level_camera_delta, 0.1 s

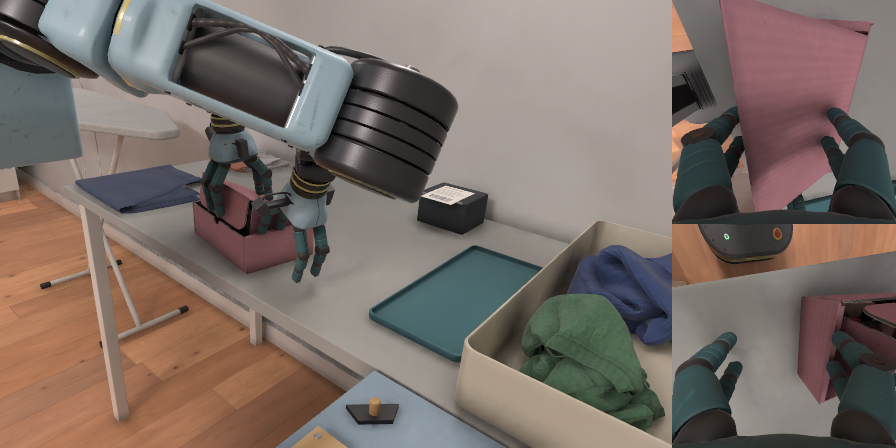R -64 345 733, -24 92 31, -58 -39 72, 99, tips 19 -57 131, 19 58 131, -19 57 131, -19 -57 131. L -170 303 858, 9 99 8, 77 -12 62, 89, tips 18 54 133, 19 -51 133, -19 -51 133, -19 52 133. Base. Camera 404, 2 38 93, 100 -5 0

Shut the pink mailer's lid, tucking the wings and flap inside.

R501511499495500497485t500500501i500482503m500485503r500500500 L501501501500500500498t500500500i500501500m500502501r500498500 B500500500
